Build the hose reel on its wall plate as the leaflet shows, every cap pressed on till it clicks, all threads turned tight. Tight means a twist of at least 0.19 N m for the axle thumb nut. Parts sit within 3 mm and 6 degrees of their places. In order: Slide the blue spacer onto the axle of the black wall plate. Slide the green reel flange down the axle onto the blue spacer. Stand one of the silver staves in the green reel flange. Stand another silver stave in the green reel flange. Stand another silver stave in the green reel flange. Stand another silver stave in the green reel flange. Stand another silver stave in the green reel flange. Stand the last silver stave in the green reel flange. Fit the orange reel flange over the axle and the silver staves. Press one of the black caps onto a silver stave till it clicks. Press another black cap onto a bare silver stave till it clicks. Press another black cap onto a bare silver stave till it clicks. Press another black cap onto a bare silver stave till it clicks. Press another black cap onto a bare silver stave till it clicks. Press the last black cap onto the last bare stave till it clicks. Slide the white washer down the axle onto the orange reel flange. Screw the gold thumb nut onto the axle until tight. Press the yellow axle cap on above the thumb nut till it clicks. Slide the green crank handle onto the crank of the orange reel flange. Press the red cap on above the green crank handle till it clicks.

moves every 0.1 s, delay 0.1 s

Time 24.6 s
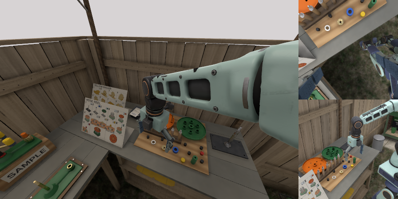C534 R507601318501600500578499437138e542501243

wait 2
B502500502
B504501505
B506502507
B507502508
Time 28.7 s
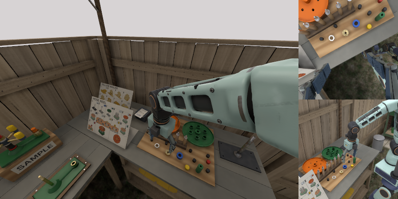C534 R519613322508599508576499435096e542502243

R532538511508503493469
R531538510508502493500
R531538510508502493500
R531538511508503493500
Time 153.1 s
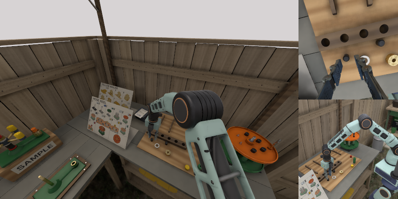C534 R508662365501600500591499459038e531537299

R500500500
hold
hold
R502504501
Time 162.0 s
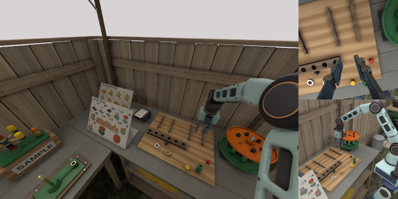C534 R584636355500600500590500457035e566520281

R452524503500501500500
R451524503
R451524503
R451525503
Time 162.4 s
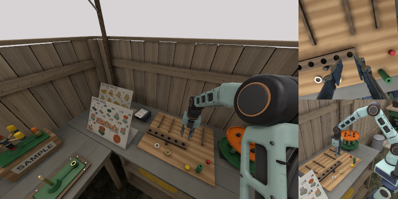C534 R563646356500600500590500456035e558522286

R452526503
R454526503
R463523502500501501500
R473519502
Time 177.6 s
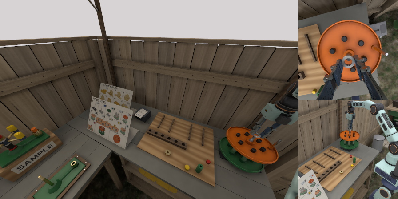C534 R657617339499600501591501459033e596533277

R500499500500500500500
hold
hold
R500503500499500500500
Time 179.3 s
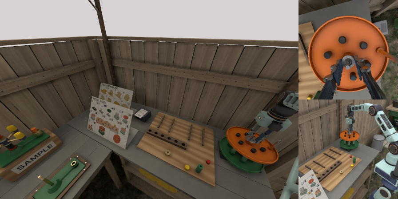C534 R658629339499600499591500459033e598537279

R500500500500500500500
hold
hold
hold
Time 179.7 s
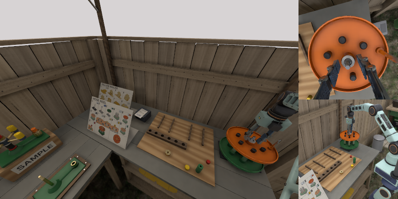C534 R658629339499600499591500459050e597537279

R499484500500498500500
R497467499500496500504
R488457496500495500500
R476459493500494500500
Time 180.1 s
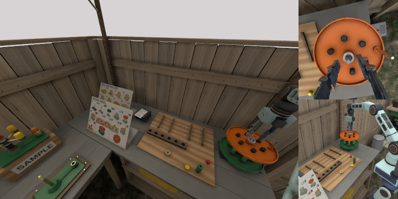C534 R657620338500600499593500462053e596534278

R462475490500493500500
R452496487500493500500
R449513487499493500500
R449521489499493500500
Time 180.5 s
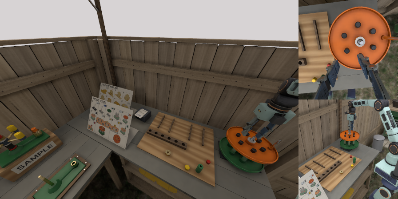C534 R640613334500600500596500472054e586521270

R449524493500493501500
R449524495500493501500
R448524498499493501500
R449523501500493500500
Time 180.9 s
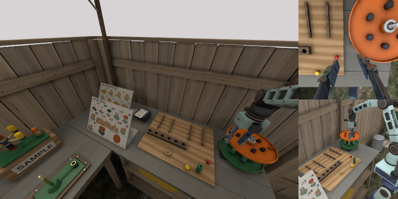C534 R617623331500600500598500483054e575513265

R449524503500493500500
R448524504500492501500
R450523506500493501500
R450523506500493500500
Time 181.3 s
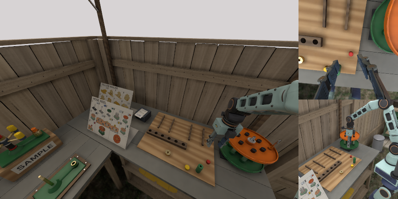C534 R595633332500600500600500494054e568511265

R449523507500493500500
R449524507500493501500
R449524507500493501500
R449523508500493501500
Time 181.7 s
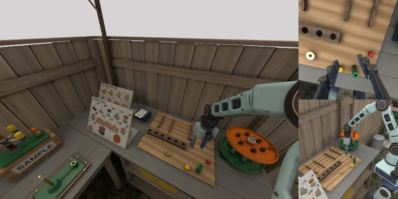C534 R573644335500600499600500504054e563513270

R449523508500493500500
R449525507500493500500
R450526507500493501500
R452525507501493501500
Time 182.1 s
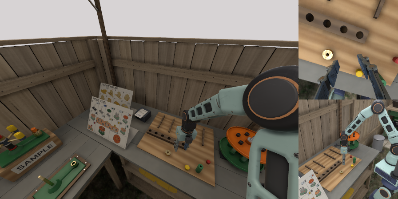C534 R551654338500600499599500515054e556517279

R460523506501494500500
R471520505501495500500
R485512503
R496504501500499501500
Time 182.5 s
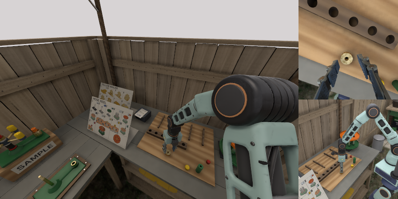C534 R536664340501600500597499523054e549523287

hold
hold
R500503499
R499507499
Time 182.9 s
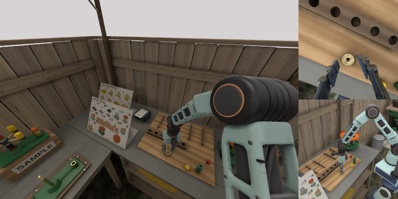C534 R535664340500600500597500523054e548523288

R500514499
R500518500
R500512500
hold
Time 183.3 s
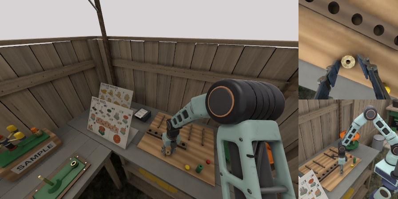C534 R535670340500600500597500523054e548526291

R500500500
R500500500500500500460
R500500500500500500460
R500500500500500500460
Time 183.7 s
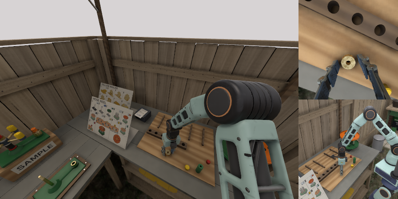C534 R535670340500600500597500523052e548527292

R500500500500500500460
R500500500500500500463
hold
hold
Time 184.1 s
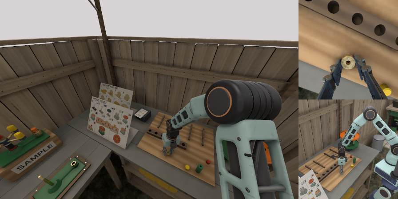C534 R535670340500600500597500523036e548527292

hold
R507491500500499500500
R516482501500497500500
R529474502500494500500
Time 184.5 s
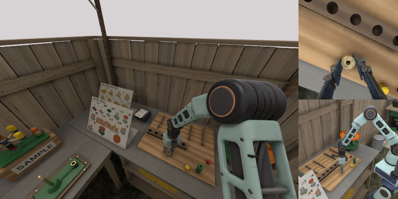C535 R537668340500600500597500525036e549526291

R539472502500492500500
R545472502500492500500
R547472503500492500500
R546473503500491500500
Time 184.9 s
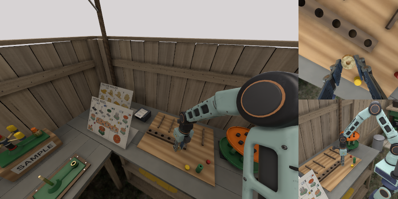C534 R554656341500600500594500535036e558520283

R545474502500491500500
R547474503500491499500
R547475502500491499500
R547474503500492500500
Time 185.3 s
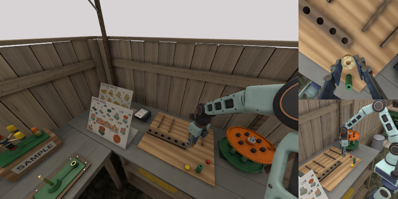C534 R574645342500600500588500548036e568517276

R546474502500492500500
R546475502500491499500
R547474503500491499500
R546475503500492500500
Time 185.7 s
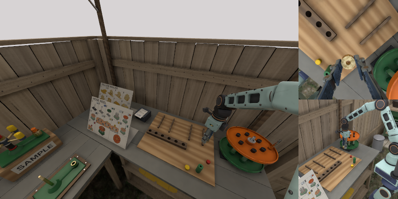C534 R594634343499600500581501559036e575516271

R547475502500492500500
R547476501500491499500
R547476501500491499500
R548478500500492500500
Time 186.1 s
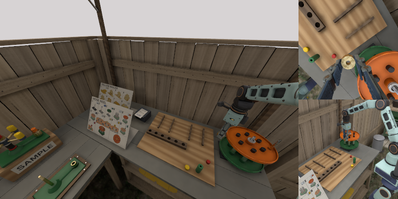C534 R615623344499600500573501569036e582519269

R549480499501492500500
R551483497501491499500
R551487495500491499500
R551493492500492499500
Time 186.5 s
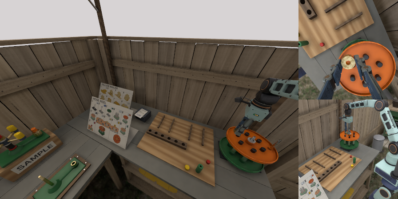C534 R636615344499600500563501578036e591524269

R550499489500492499500
R540505490500493499500
R529509493500495500500
R514507497
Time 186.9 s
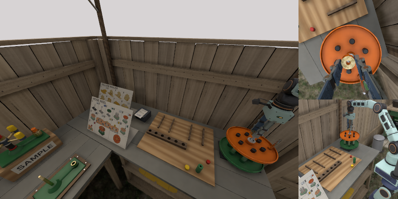C534 R655615340499600500554501584036e601533271

R504502499500499499500
hold
hold
R500502500
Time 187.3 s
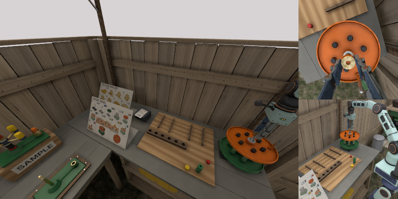C534 R658616339499600500553501585036e603535271

R500505500499500499500
R499511500
R499515500
R500517500
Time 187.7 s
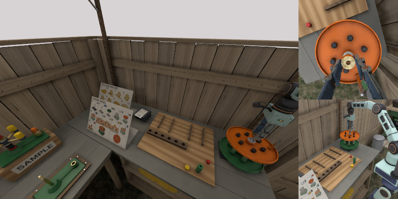C534 R657620339500600499553501585036e603535271

R501516500
R500510500
hold
R500500500
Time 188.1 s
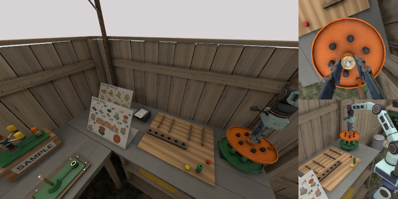C534 R658625339500600499553501585036e604537272

hold
R500500500500504500500
R500500500501523500500
R500500500501543500500
R500500500500552500500
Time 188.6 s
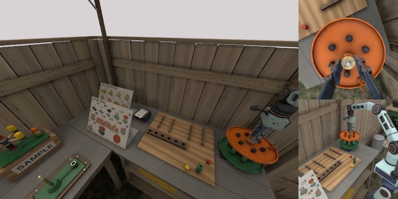C534 R657625339500600499564501577036e603536272

R500500500500554500500
R500500500500554501500
R500500500500553500500
R499500500500554500500
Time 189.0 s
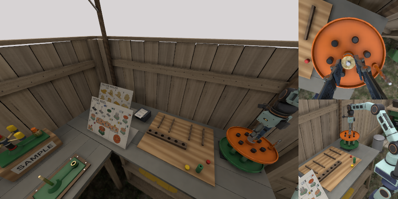C534 R658625339500600499600500509034e600536275

R500500500500554501500
R499500500500555500500
R499500500500555500500
R499500500500554500500
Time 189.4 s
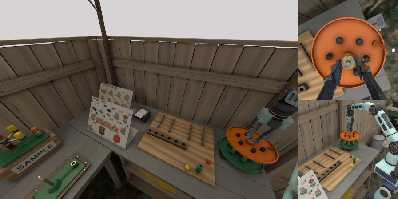C534 R657625339500600499575499434034e597535278

R499500500500554500500
R500500500501554500500
R500500500501554500500
R500500500501554500500
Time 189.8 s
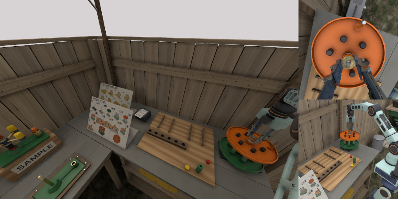C534 R657625339500600499504499400034e593535281

R499500501501554500500
R499500501501554500500
R499500501501554500500
R500500501500554500500
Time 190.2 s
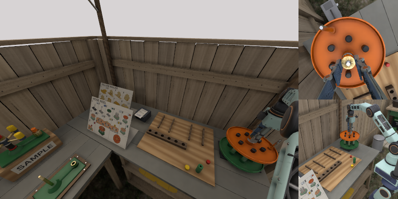C534 R657625339500600499430499428034e590536285

R500500501500554500500
R500501501500554500500
R500501501500550500511
R500501501500532500500
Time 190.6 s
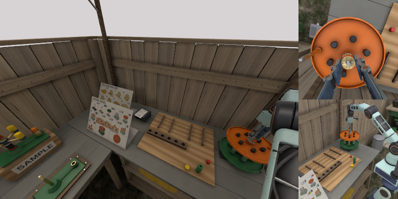C534 R657625339500600499400500501034e588538288

R500501500500512500500
hold
R500499499500496500500
R500500500500476500500
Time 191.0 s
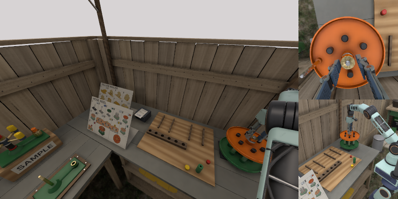C534 R657626339500600499404500529046e587539290

R500500500500456500500
R500500499500446499500
R500500499500445500500
R500500500500444500500
